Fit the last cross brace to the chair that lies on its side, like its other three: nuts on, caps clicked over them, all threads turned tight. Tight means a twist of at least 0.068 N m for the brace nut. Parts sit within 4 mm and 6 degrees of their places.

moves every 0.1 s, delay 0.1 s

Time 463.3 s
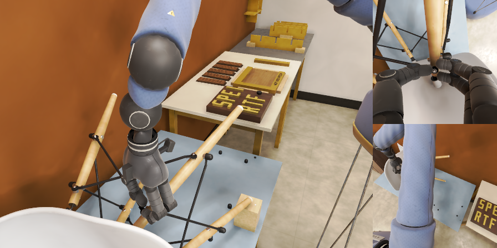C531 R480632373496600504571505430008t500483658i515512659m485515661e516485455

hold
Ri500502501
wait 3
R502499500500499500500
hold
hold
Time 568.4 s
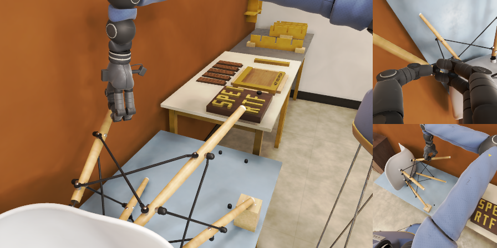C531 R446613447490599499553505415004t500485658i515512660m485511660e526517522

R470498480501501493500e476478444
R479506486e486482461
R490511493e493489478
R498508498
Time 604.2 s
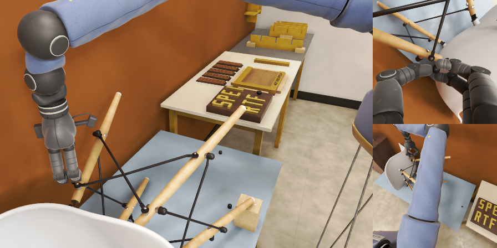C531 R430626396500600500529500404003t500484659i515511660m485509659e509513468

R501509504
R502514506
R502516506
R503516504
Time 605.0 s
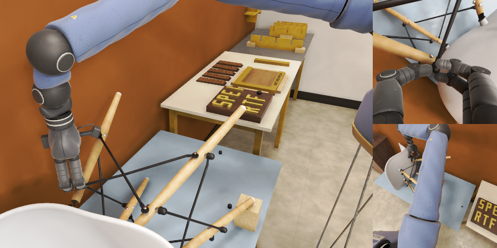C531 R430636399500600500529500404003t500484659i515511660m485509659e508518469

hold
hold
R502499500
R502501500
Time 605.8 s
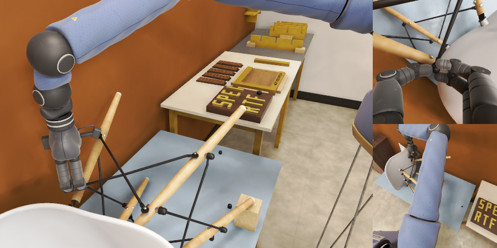C531 R430637399500600500529500404003t500484659i515511660m485509659e508519470

R501501499
R501502499
R501499499
hold
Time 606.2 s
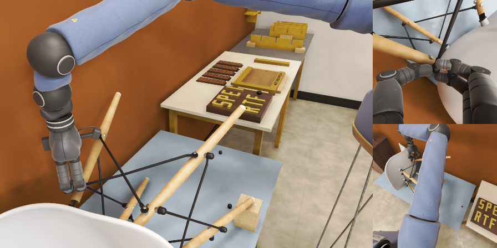C531 R430638399500600500529500404003t500484659i515510659m485509659e508519469

hold
hold
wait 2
R502497499
R502491499
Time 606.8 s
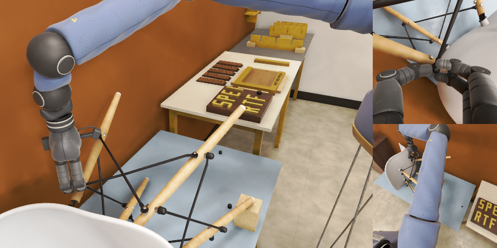C531 R430637399500600500529500404003t500484659i515511660m485509659e508519470

R501484499501501501500
R501478498
R502476497
R501480493t500503498m500499500
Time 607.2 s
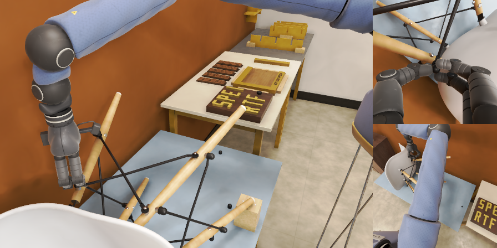C531 R430631399499600501529501404003t500484659i515511660m485509659e509514470

R500487489
R500493490
hold
hold
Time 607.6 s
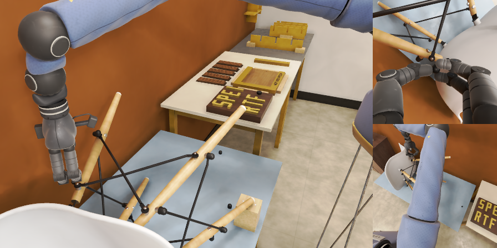C531 R430627396500600501529501404003t500484658i515511660m485510660e509513467

hold
R502504502
R502509504
R502515506
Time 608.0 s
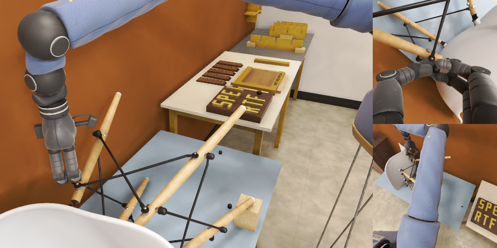C531 R430628396499600501529501404003t500484658i515511660m485510660e508514468

R502516507
R502516505
R502512502499500500500
R502506500
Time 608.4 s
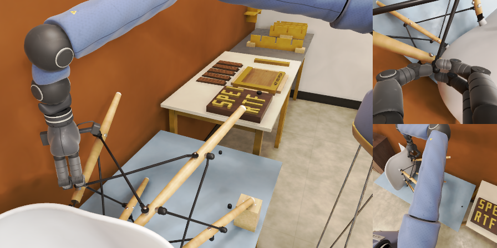C531 R430635399500600500529501404003t500484658i515511660m485510660e508518470

hold
hold
hold
R501500498
R501501498
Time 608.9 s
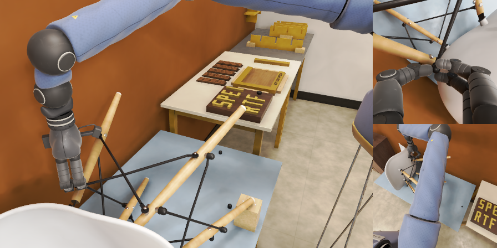C531 R430636399500600500529500404003t500484658i515511660m485510660e508519471

R501501499
R501501499
R501501499e499501494
R501501499e499500493
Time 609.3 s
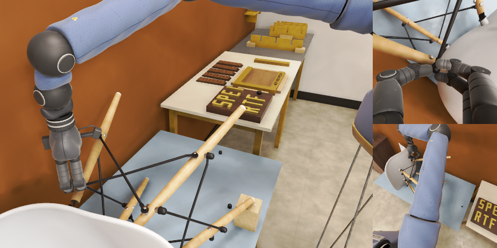C531 R430637399500600500529500404003t500485658i515511660m485510660e508519470

R501498499e499505497
hold
hold
hold
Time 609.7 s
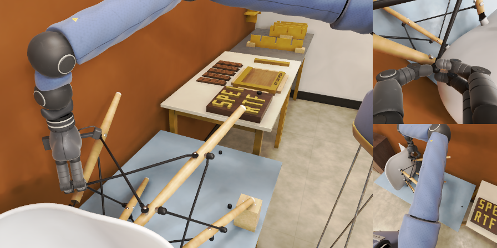C531 R430637399500600500529500404003t500485658i515511660m485510660e508519470

R502499499
hold
hold
hold
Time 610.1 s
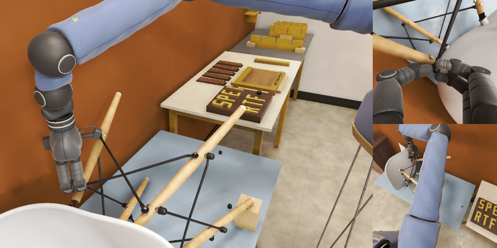C531 R430637399500600500529500404003t500485658i515511660m485510660e508519471

Rt500501500i500499500m500499500
Rt500500501i500500501m500499500
Rt500498500i500502500m500502500
R501499499t500497500i500503500m500503500
Rt500496499i500505500m500505500
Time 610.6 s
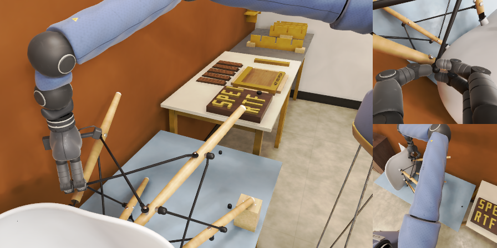C531 R430637399500600500529500404006t500483659i515512660m485511660e508519471

Rt500493500i500510500m500511500
Rt500495500i500510500
Rt500498500i500506500m500506500
Ri500501500
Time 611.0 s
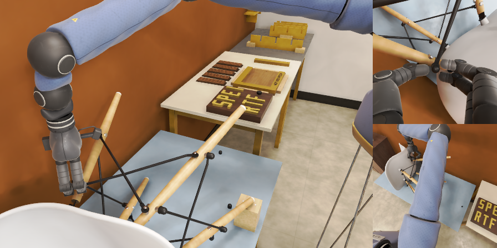C531 R430637399500600500529500404022t500477658i515522660m485521660e508519471

hold
R501495499
R501488499
R502484496501499500500
R504486491
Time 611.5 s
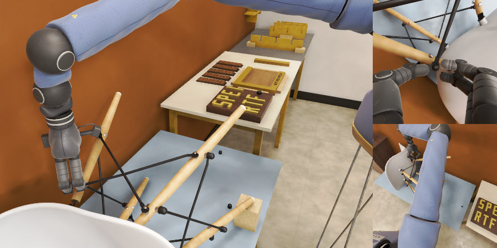C531 R430634399500600500529500404021t500477658i515521660m485521660e508517470

R505491487
R505498486
R504502489
hold
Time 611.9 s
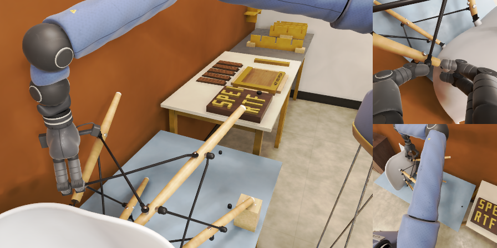C531 R432633394500600500530500404021t500477658i515521660m485521660e508517467

R502499499
hold
R502498499
hold
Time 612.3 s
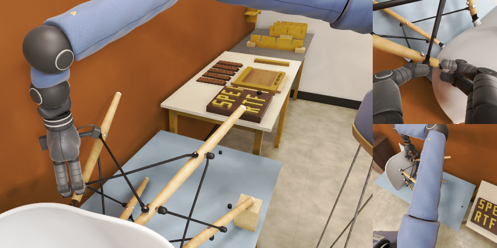C531 R432633394500600500529500404021t500477658i515521660m485521660e508517467

hold
hold
R501499499
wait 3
R501501499
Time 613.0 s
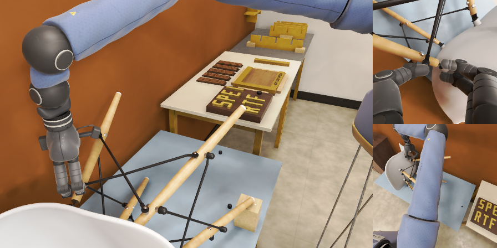C531 R432633393500600500529500404021t500477658i515521660m485521660e508517467

R501504499
R502506499
R502507499t500500501
R502509499
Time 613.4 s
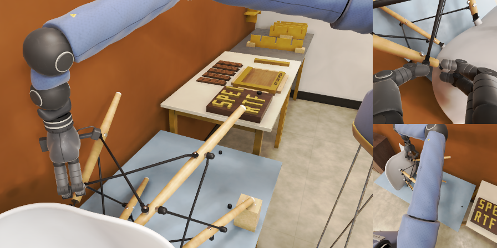C531 R432634394499600501529501404020t500478656i515521660m485521660e507518466

R503511499t500499503
R503513498t500498504
R504514498499500499500t500498505
R504514498t500497506
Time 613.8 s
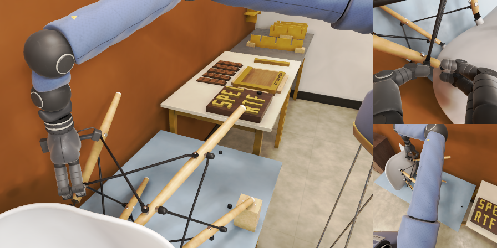C531 R431635394499600501529502404019t500479654i515521660m485521660e507519466

R504515498t500497507
Rt500496508
R504516497t500495509
Rt500494510
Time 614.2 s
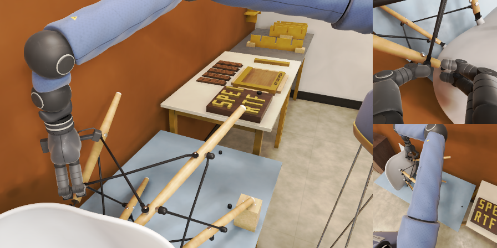C531 R431635394499600502529502404019t500480654i515521660m485521660e507519466

hold
Rt500493511
Rt500493511
R504515498t500492512
R504510498t500492512
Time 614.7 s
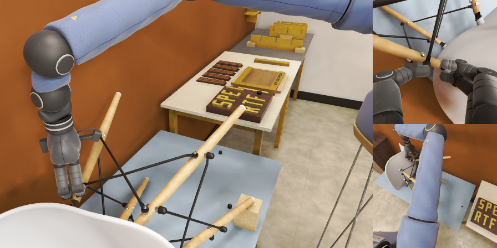C531 R431635394499600502529502404019t500480656i515521660m485521660e507519465

R504503499t500491512
R504499500
R503495501t500488508i500503500m500503500
R503488501t500488506e502489502
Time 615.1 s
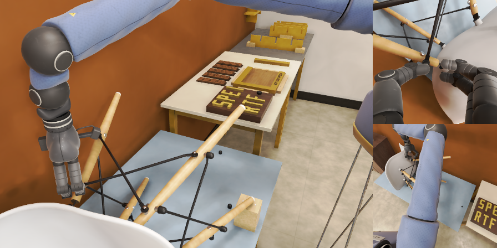C531 R432633393500600501530501404022t500477663i515521660m485522660e508518466

R504479503t500488503e504479501
R508467508498499503500t500496498e507473516
R512461515498497506500t500505493e510478536
R518465525497495510500t500508493e514483556
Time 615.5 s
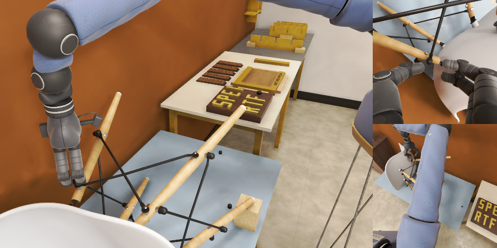C531 R434621398495600499531501405033t500468664i515524660m485524660e511506475

R522474531497492513500
R526481535498490516500t500503498
R529489537499489519500
R532496539500488522500
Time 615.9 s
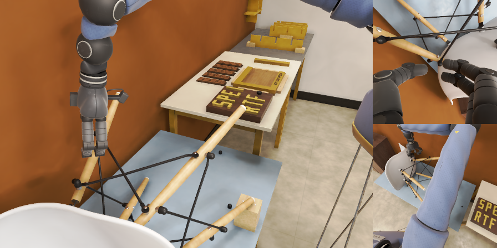C531 R443613412473596495543507410027t500474659i515524660m485524660e522500505

R536504543502486522500e535505572
R540509546505484522500e538508569
R541515547509483517500
R540519547513483512500
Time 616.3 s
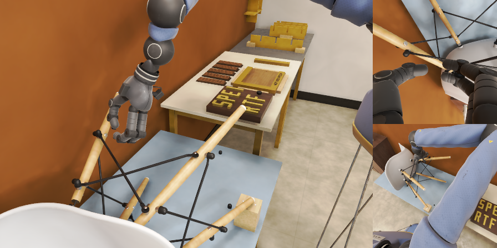C531 R458616431447584492557529423027t500474659i515524660m485524660e537503532

R539523546516482506500
R540526545518481502500
R540527543519481500500
R540529542519481499500
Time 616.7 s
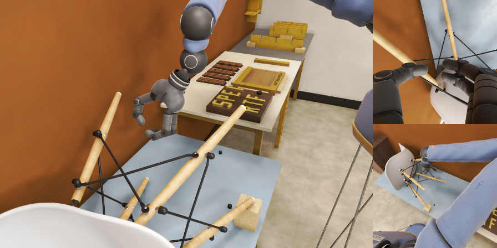C531 R475627451443582498572548450027t500474659i515524660m485524660e548509548

R540531539518480499500
R540533538518480498500
R541535536519480498500
R541537534519480497500e521523522
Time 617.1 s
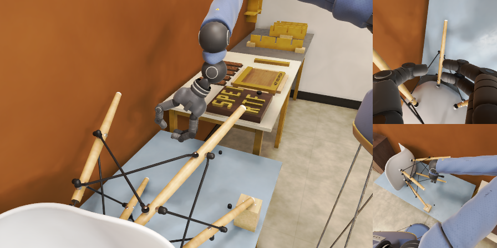C531 R491641467445583503582555487027t500474659i515524660m485524660e558518560

R542539531518480497500e520523520
R541539528517481497500
R543541526517481496500
R543542522516482495500e519529515
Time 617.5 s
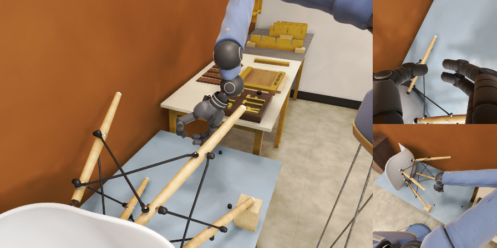C531 R508659480447584509583550525027t500474659i515524660m485524660e566528567

R544545517514482493500e516527512
R543545511511483490500e512521509
R543545504507483484500e505517503
R542544495502483479500e495511498
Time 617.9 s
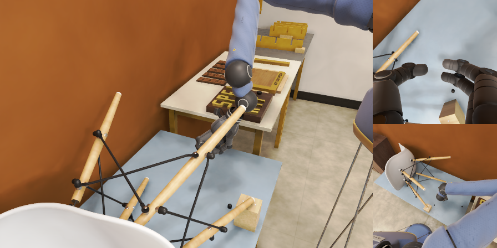C531 R527678485457590511579531553027t500474659i515524660m485524660e568537569

R539544483498484476500
R534538472496486475500
R529536461495490477500
R523532455495494480500
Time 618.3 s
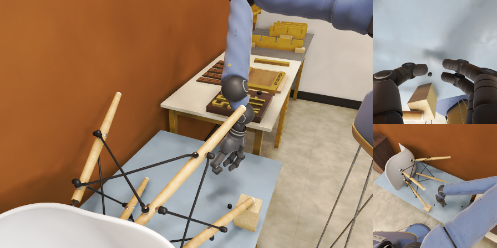C531 R542697475487599502573508568027t500474659i515524660m485524660e555543560

R516528457496498486500e468528470
R510523465498500492500e485537483
R506520476e499539495
R503518486e506534501
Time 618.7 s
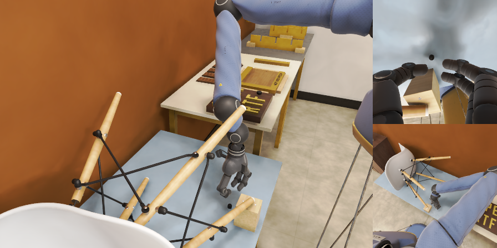C531 R547708461501600499572500569027t500474659i515524660m485524660e546557550

R501510494e507519504
Re506508505
R500499499
hold
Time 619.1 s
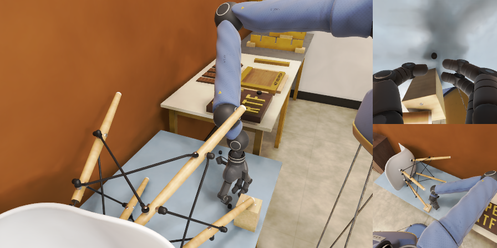C531 R547711459501600498572500569027t500474659i515524660m485524660e547562550

hold
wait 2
R500499500
hold
hold
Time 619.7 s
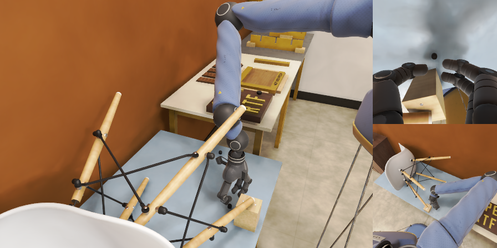C531 R547711460501600498572500569027t500474659i515524660m485524660e547562550

R501498500
hold
R500502500
R498508500e509515505
R497515501501499501500e511523505
